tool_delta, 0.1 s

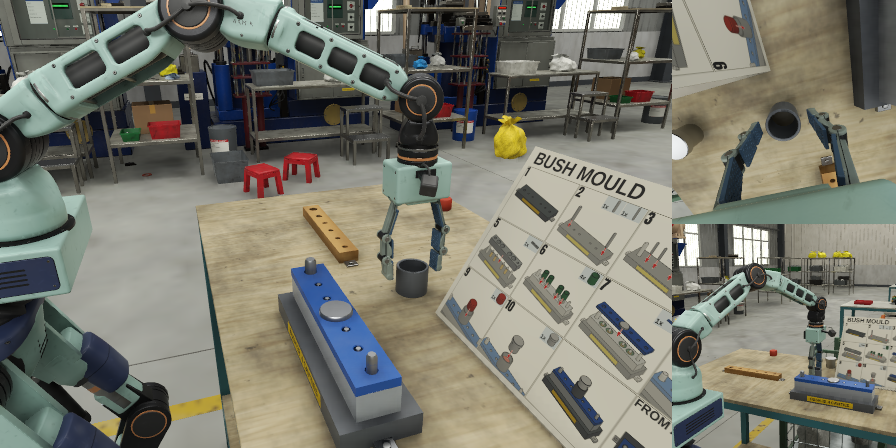R 128 376 736, 1 100 0, -95 1 -32, 80. Base. Camera 431, 0 38 93, 100 1 0

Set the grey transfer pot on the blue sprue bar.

R500500506500500500500 B500500500
